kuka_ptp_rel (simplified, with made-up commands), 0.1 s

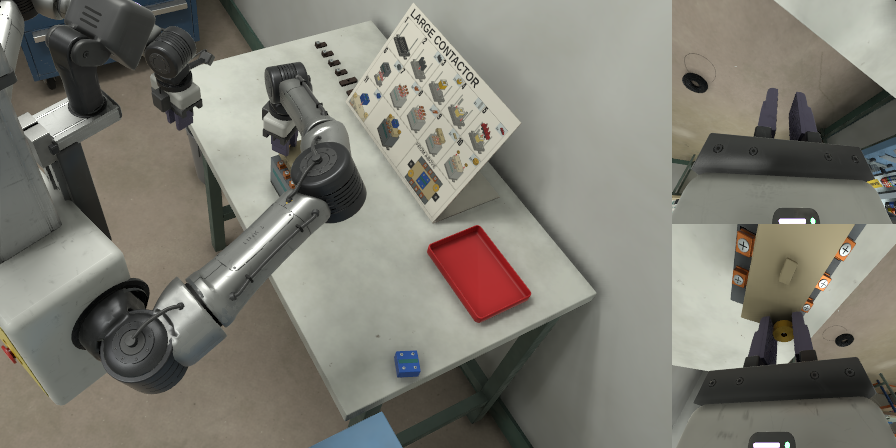R joints 105 5 -113 74 111 -75 138, 574 32 128, 0 0 -100, -96 -27 0, 22. L joints 114 48 -109 122 103 -81 72, 431 198 175, 0 0 -100, 2 -100 0, 18. Torso joints 232. Base. Camera -124 -655 1188, 48 35 -81, 69 -72 9

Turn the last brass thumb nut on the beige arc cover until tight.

R: PTP_REL {A1 0.18, A2 -0.09, A3 -0.30, A4 -0.03, A5 0.32, A6 0.18, A7 6.31}
R: GRIP(32.2)
